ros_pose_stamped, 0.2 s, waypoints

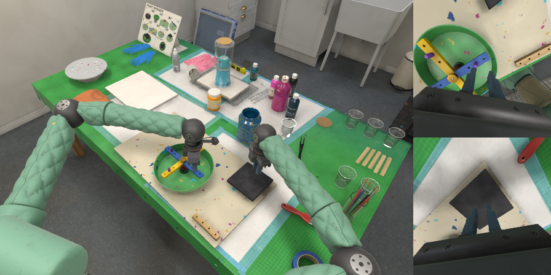R 798 -320 133, 0 1 -100, -75 -66 0, 21. L 681 -79 169, -1 0 -100, -92 -39 1, 26. Base. Camera 63 -401 1061, 64 28 -72, 39 -92 0
right_pose: {position: {x: 0.7976, y: -0.3196, z: 0.1328}, orientation: {x: -0.911, y: 0.413, z: 0.002, w: 0.002}}
right_gripper: {position: 0.0207}
left_pose: {position: {x: 0.6811, y: -0.0790, z: 0.1695}, orientation: {x: 0.834, y: -0.552, z: -0.004, w: 0.001}}
left_gripper: {position: 0.0263}
base: {forward: 0.0000, left: 0.0000, turn_left: 0.000}

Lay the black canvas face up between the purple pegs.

right_pose: {position: {x: 0.8137, y: -0.3588, z: 0.1229}, orientation: {x: -0.880, y: 0.476, z: 0.000, w: 0.000}}
left_pose: {position: {x: 0.7053, y: -0.1245, z: 0.1510}, orientation: {x: 0.834, y: -0.551, z: 0.001, w: -0.002}}
left_gripper: {position: 0.0223}
